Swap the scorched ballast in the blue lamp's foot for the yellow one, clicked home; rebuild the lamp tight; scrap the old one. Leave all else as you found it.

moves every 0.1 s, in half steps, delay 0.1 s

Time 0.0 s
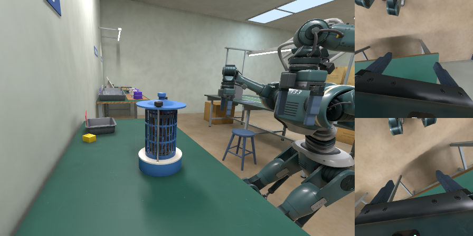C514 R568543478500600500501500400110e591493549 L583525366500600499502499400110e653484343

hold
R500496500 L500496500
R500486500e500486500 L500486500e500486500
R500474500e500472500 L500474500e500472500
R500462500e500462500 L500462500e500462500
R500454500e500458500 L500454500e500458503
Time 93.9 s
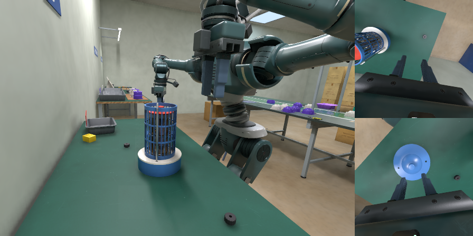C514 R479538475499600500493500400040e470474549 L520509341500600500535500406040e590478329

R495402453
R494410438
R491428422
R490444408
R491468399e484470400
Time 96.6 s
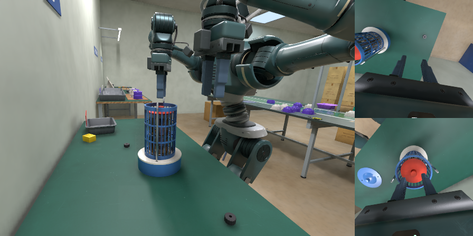C514 R489519392500600500494500400040e477464466 L520509341500600500535500406040e590478329

R500538500e497510500
R500532500
R500518500
hold
hold
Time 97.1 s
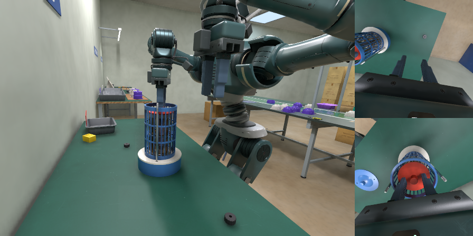C514 R489527392500600500494500400040e477466466 L520509341500600500535500406040e590478329

R500498500500500500460
hold
R500500500
hold
hold
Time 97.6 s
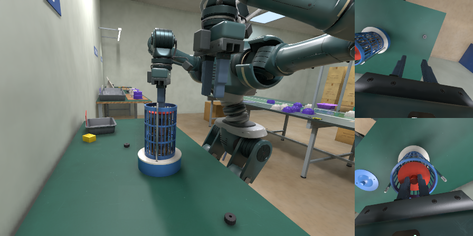C514 R489526392500600500494500400019e477466466 L520509341500600500535500406040e590478329

hold
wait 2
R500474500
R500444503 L498500504500500500484
R496420508500498500500 L486504524
R494414518500496500500 L471508547
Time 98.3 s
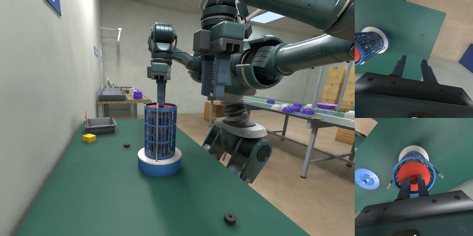C514 R489519393500600500494500400018e478461467 L520509342500600500536500407040e589477328

R481422543500488500500 L456512569
R472440571500482500500 L447516584e429470501
R463462591500478500500 L443518592500502500500
R462482600502474499500 L442516593
R462506600502474499500 L443516592
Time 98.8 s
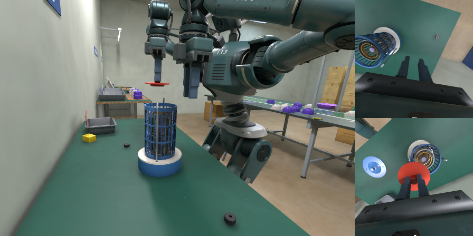C514 R482502409499600499509499400018e470455486 L506513363500600499535499406024e569470329

R463530594502474499500 L442516591
R467558580502478499500 L444516589500502500500e405476533
R474580567503482500500 L444516586e409478537
R483594549503488500500 L456512569e428486535
R488602536500492500500 L471508549
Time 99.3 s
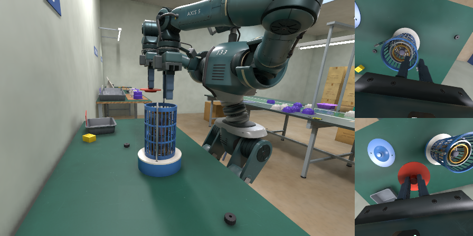C514 R473516431500600500529500404018e462465506 L490518387500600499534499406024e544465338

R490606526500492500500e489546524 L484504525
R492606522500494500500
R494606515500496500500
R496608511
R496608508500498500500
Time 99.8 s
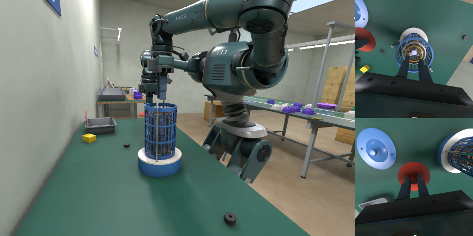C514 R471545437500600500535500406018e459479510 L487518392500600499534499406024e541465339

R498608507
R500600503
R498588501
R498562501
R501536502
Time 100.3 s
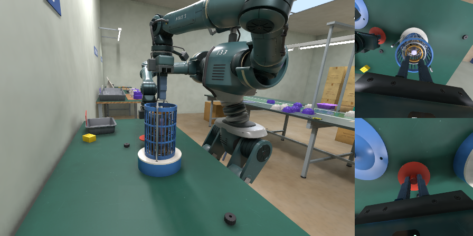C514 R470572438500600500535500406018e460493508 L487518392500600499534499406024e541465339

R502516499
hold
R500504500
hold
hold
hold
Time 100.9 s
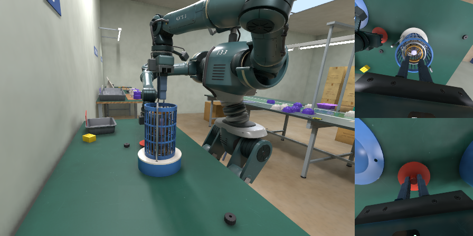C514 R470574438500600500535500406018e460494508 L488518392500600499534499406024e541465339

R500504500500500500518 L499520498
L497540497500502500500
L499548498
L499548498
L500544500
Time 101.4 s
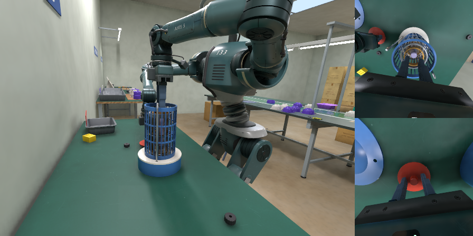C514 R470575438500600500535500406036e460494508 L487528391500600499533499406024e540469339

R500496500 L500538500
R500472500 L500532500
R500444500e496462508 L500528500
R500418500 L500516500
R501404502 L500504500503500500490
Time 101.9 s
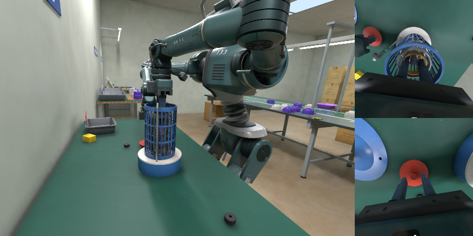C514 R470564438500600500535500406036e459487509 L487536391500600499533499406024e539473338

R504396505 L500500500
R505394506 L500500500500500500500
R506394508
R507396512 L500500500500500500494
R511394517
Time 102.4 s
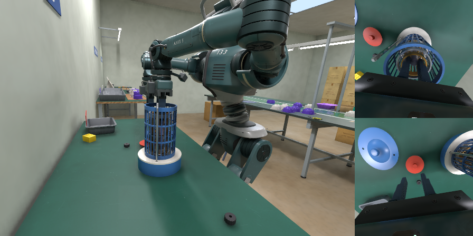C514 R472535440500600500535500406036e460473514 L487536391500600500533500405019e540473338

R516398523500500500504e513444526
R522404531e515446531
R527414537
R526436538
R522460534
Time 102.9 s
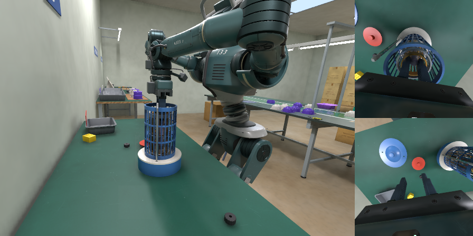C514 R478511449499600500536500407040e464461523 L487536391500600500533500405020e539473338

R512482518
hold
R500500500
hold
L500496500
L500478500
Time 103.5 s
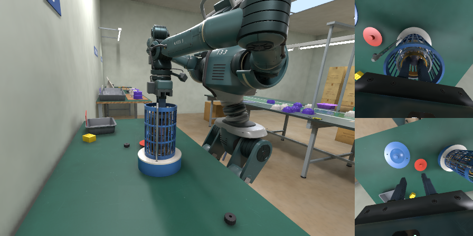C514 R479508452500600500536500407040e464460525 L487536391500600500533500405020e540473338

L500456500
L500430500e507464505
L500414500e508456507
L500408500
L501410502
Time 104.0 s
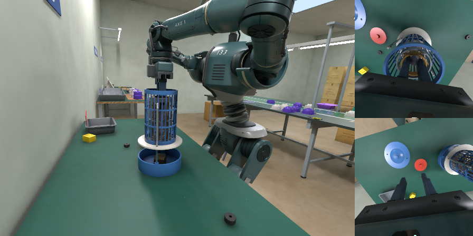C514 R479508452500600500535500407040e464460525 L487518391500600500533500405020e541465339

L500412500498500501500
L498410501
L501412502
L500412500e503460516
L500412500e502458519
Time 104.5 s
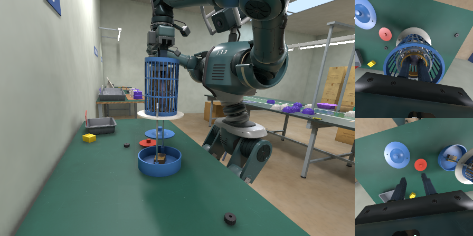C514 R479509452500600500535500407040e464460525 L487494391500600500533500406020e542455342

L499410498e504458520
L497412490e512452521
L495420478e520446522
L490440459e528454516
L488462440e528468506
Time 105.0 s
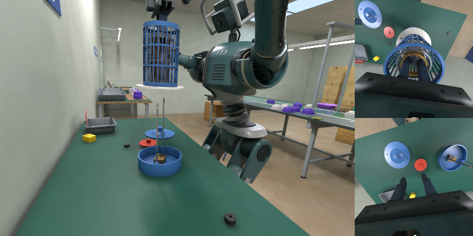C514 R479509452500600500536500407040e464460525 L486473386500600500533500405020e546443348

L486484419e529484495
L489498404e530498486
L506506400e535512477
L524508406e542522469
L535506423e543524468
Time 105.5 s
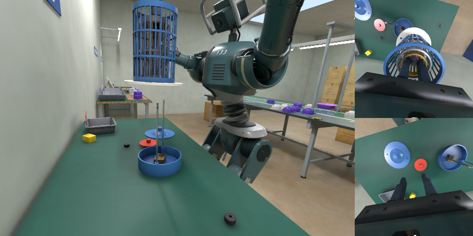C514 R479509452500600500536500407040e464460525 L487473361500600500533500405020e555443343

L539510443e540528470
L537526457
L534550465
L527572473
L521590478
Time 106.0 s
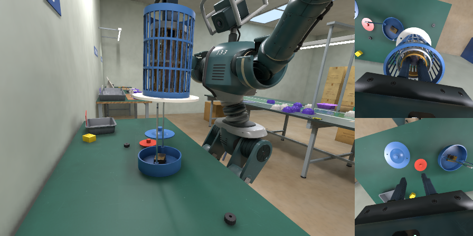C514 R479509452500600500536500407040e464460525 L496484349500600499533500405020e566453335

L515600483
L511600488e525542483
L507600492e520536486
L506602495502500499500e514536489
L505600496e511530491
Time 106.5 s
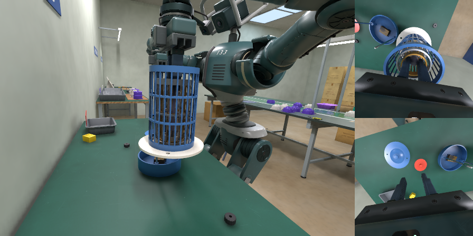C514 R479508452500600500535500407040e464460525 L499513346500600500533500406020e572465330

L503600497
L502600499
L502596499
L502584499
L500566500
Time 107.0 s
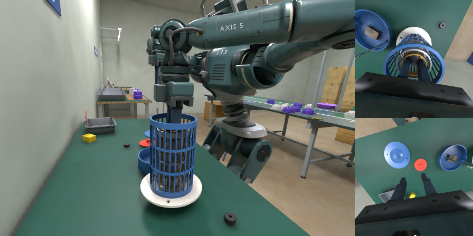C514 R479509452500600500535500407040e464460525 L500540345500600499533499405020e572474328

L500544500
L500528500e497500500
L500510500
L498500501501500502500
hold
